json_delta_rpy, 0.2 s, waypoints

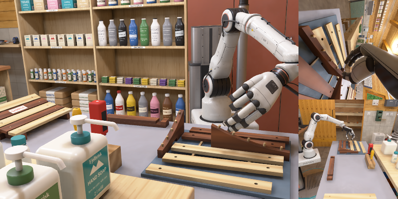R 645 -63 129, -30 -71 -64, 92 -39 0, 34, tips 21 39 176, 33 94 178, 9 94 178, -14 57 94, -31 56 85. Base. Camera 1628 -311 483, -96 -2 -26, -1 100 -4

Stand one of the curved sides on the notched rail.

{"arm": {"position": {"x": -11.6, "y": 0.7, "z": -17.9}, "rotation": {"roll": 0.0, "pitch": -0.1, "yaw": 0.0}, "thumb": {"thumb_x": -0.2, "thumb_y": 0.4, "thumb_z": -0.2}, "index": {"index_x": 0.1, "index_y": -0.3, "index_z": 0.1}, "middle": {"middle_x": 0.7, "middle_y": 0.5, "middle_z": -0.5}, "ring": {"ring_x": 0.0, "ring_y": 0.0, "ring_z": -0.7}, "little": {"little_x": 0.3, "little_y": 0.0, "little_z": 0.1}}, "base": {"forward": 0.0, "left": 0.1, "turn_left": 0.0}}
